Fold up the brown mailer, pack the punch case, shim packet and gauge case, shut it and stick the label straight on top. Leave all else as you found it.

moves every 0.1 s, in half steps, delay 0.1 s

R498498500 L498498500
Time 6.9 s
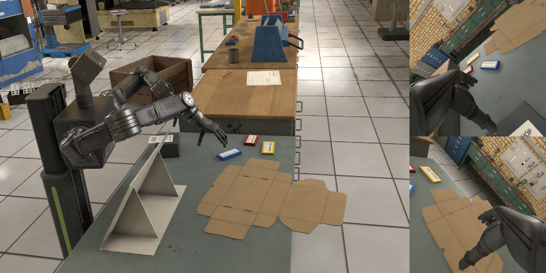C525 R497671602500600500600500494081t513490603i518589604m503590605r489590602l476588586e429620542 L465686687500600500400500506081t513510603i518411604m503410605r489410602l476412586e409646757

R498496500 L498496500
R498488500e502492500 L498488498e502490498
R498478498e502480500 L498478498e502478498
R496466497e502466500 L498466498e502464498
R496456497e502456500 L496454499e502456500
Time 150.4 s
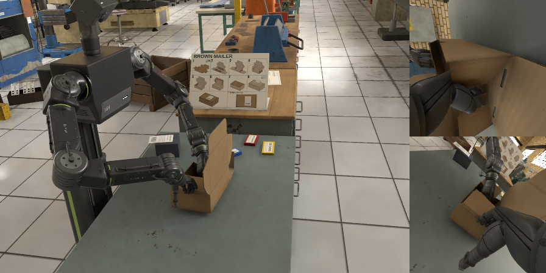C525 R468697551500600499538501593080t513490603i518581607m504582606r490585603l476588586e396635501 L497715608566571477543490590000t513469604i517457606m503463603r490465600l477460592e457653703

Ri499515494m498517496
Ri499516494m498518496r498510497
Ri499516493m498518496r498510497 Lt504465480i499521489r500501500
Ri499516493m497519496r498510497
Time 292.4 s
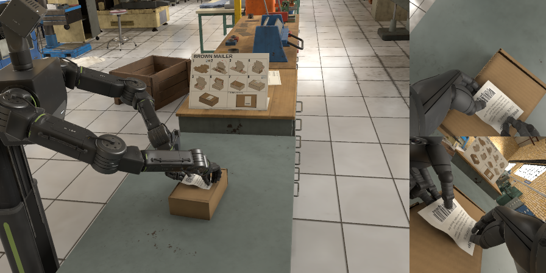C525 R492699578507599515539483590003t513532604i518548606m503548605r490548602l477550592e420634520 L472697586575561476549424459014t512474604i519447605m505448605r491464549l481465544e419629647

Li500497500l501501505
Rt499493502 Li500501500m500492500r500501504l501501503
L495502505r500500502
L486502508l500500501
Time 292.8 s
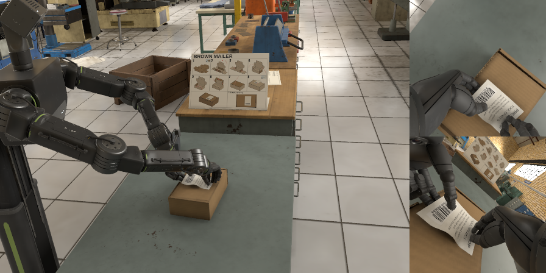C525 R492699578507599515539483590003t513533604i518548606m503548605r490548602l477550592e420634520 L472696586575561476549423459020t512477605i519444605m505445604r492466555l482467549e419628647

Rt499492501 L476502510m500493502r500500501l500500501e502490514
R491512503 L456498517e504478525
R487512504 L439490522e504466533
R478510508t498491502 L425472526m500500501e507444540
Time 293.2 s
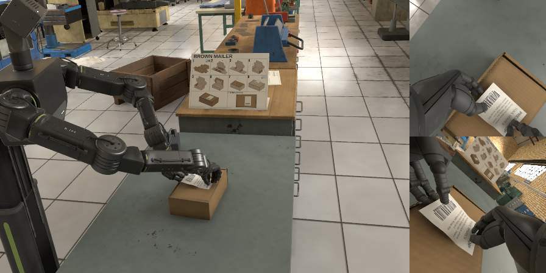C525 R492699578507599515539483590003t512532604i518548606m503548605r490548602l477550592e420634520 L467696588575561476549423459022t512477605i519444605m505439605r492466555l482467550e419627649

R468510509t500491502 L415456534m500505500e511418542
R458512511t503491503 L432444555m500506500e505408556
R451510514t507491503 L458438576
R447510515t509490503 L481436588
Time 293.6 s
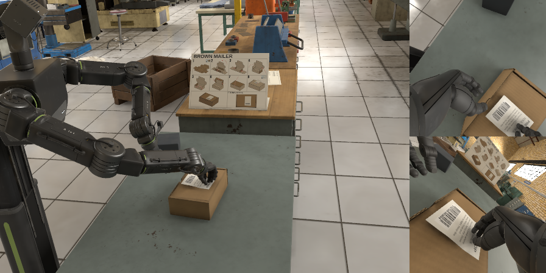C525 R488699579508599515539483590003t506532603i518548606m503548605r490548602l477550592e419634515 L455688595576561476549423459020t512477605i519445605m505443606r492466555l482467550e420615657

R446512517t510490503 L489440587
R446512517t510491503 L493458562
R442514516t511491503e496494477
R443514514t512491503e497492479
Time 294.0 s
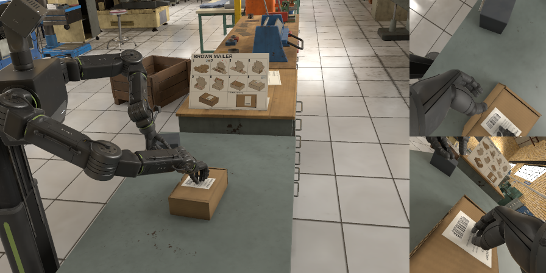C525 R480699583509599515539483590004t509531604i518548606m503548605r490548602l477550592e418633508 L453679608575561476549423459020t512477605i519445605m505444606r492466555l482467550e415605671

R445514513t511491502e499490484 L500498500
R449514513t510491502e498494487
R453512512e500494490
R464498506e502490488
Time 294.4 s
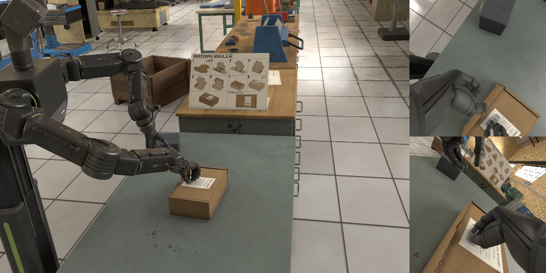C525 R471699585508598515539483590003t514532604i518548606m503548605r490548602l477550592e418629504 L453679609575562476550424459020t512477605i519445605m505444606r492466555l482467550e415605672

R476480498t507489502e501480482
R481454479t504491501
R480436462t497500500
R481448466t493507499
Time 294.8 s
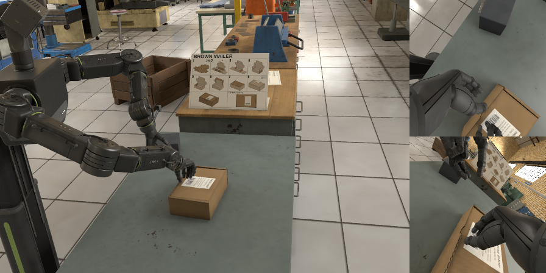C525 R468695584508599515539483590013t521522606i518548606m503548605r490548602l477550592e419626501 L453679609575562476550424459020t512477605i519445605m505444606r492466555l482467550e415605672

Rt493508499
hold
Rt498503499
hold
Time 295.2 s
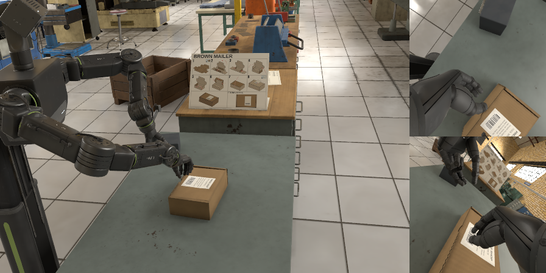C525 R467690580508599515539483590005t513530605i518548606m503548605r490548602l477550592e417622495 L453679609575562476550424459020t512477605i519445605m505444606r492466555l482467550e415605672

R500498500
R517498497
R540500493
R566502491
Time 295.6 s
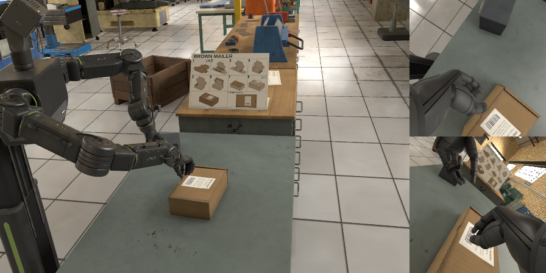C525 R469690580507599515539483590004t513531605i518548606m503548605r490548602l477550592e418622495 L453679609575562476550424459020t512477605i519445605m505444606r492466555l482467550e415605672

R585506490
R593514492
R588522493
R565530497
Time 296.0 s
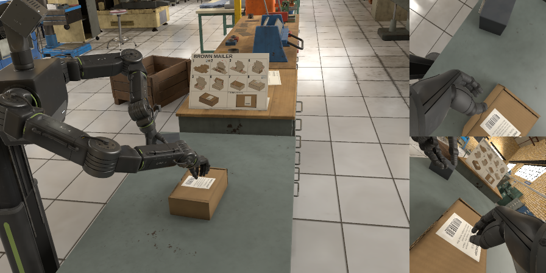C525 R484692578507599515539483591004t513531605i518548606m503548605r490548602l477550592e419627504 L453679609575562476550424459020t512477605i519445605m505444606r492466555l482467550e415605672

R540534501
R518534501
R504528499
R498522500
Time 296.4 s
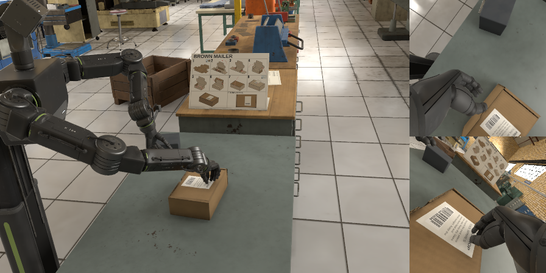C525 R491698578507599516539483591004t513531605i518548606m503548605r490548602l477550592e420633516 L453679609575562476550424459020t512477605i519445605m505444606r492466555l482467550e415605672

R498514498
R496514499
hold
R498512502t499497501
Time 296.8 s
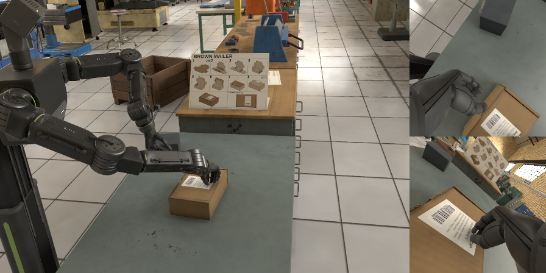C525 R491699578507598516539483590002t513533604i518548606m503548605r490548602l477550592e419634519 L453679609575561476549424459020t512477605i519445605m505444606r492466555l482467550e415605672

Rt499496501
hold
R498510502t499495501
R498498500
R495482495t498495502
R490458478e504472444
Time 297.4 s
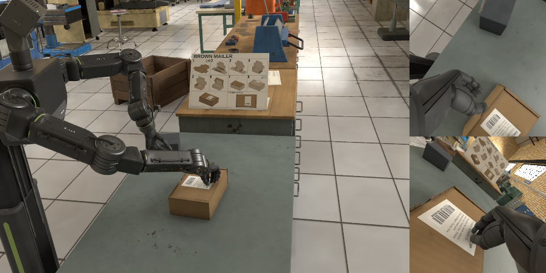C525 R491699578507599515539483590003t513532604i518548606m503548605r490548602l477550592e419634519 L453679609575562476550424459020t512477605i519445605m505444606r492466555l482467550e415605672

R484438461t499498501
R482448462t501502499
hold
R493488493t501502499
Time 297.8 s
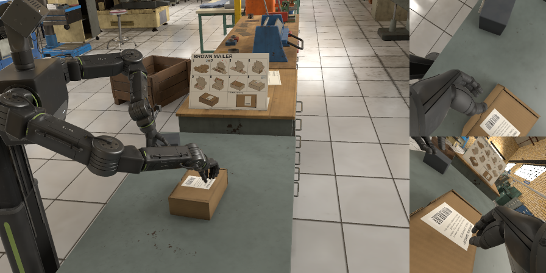C525 R490691573508599515539483590007t512529605i518548606m503548605r490548602l477550592e420629507 L453679609575562476550424459020t512477605i519445605m505444606r492466555l482467550e415605672

hold
hold
hold
Lt500503500i501495501m500498500r500500501
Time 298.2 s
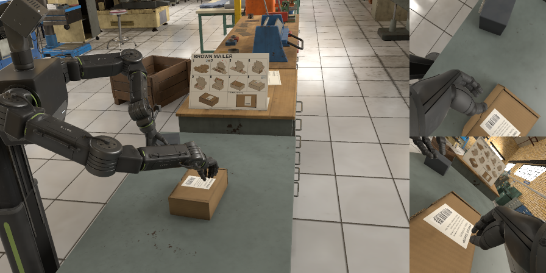C525 R490690573507599515539483590005t513531604i518548606m503548605r490548602l477550592e419628506 L453679609575562476550424459020t512477605i519445605m505444606r492466555l482467550e415605672

Lt500514501i500485502m500490501r500502510l501502505
Lt500525500i499475501m499481502r499493532l501499522
Lt500529498i498475499m498471500r496464545l498480539
Lt500522497i498483497m498478499r498444534l493450532
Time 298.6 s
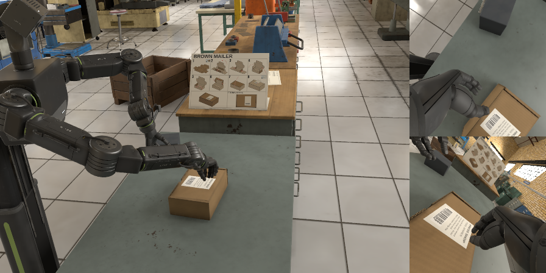C525 R489690572507599515539483590005t513531604i518548606m503548605r490548602l477550592e419628506 L453679609575562476550424459044t512489606i520430607m505435607r491468568l483470557e415605672

Li499490498m499485498r499457515l492449515
Lr501479501l497468499
Lr501490499l500487495
R496498501500502500500 L500498502498498500500t500493502i500503501m500502500r500500499l501509502
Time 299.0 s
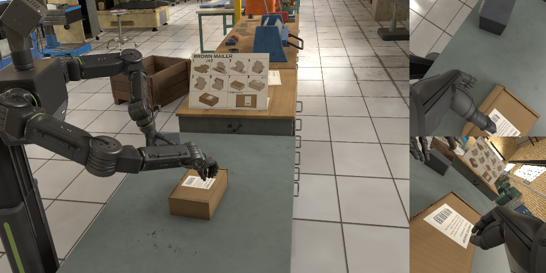C525 R489690572507599515539483590005t513531604i518548606m503548605r490548602l477550592e419628506 L453679609575562476550424459081t512510603i518411604m503412606r489417603l476419589e415605672

R478494510498516502500 L508496514496484499500t500487502i500507501m500508500r500507499
R456488521495530503500 L516492525492468497500t500484501i500512500m500511499r500510499l500506503
R432484529497536506500 L519490532492460497500m500511500r500511500l500505501
R415484534499536506500e505446468 L517490533490460496500t500491500m500512500r500511500l501505501e499486506
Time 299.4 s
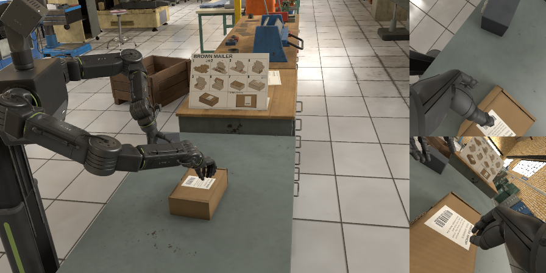C525 R487690574508599513547485587005t513531604i518548606m503548605r490548602l477550592e420625503 L455678611577561481552423465067t512499605i518420607m503418605r490421602l476426591e414605673

R404486540499536508500e494490475 L517490533490462496500t500496500i500506499m500511500r500505500e499478504
R399486545499540508500e483532481 L519490534490460496500t500496500m500505500r500505500
R398490547497544506500e480554497 L518490536490458496500i500506500m500503500
R400496552497546504500e483560515 L518488538490456496500t501496500i500502500
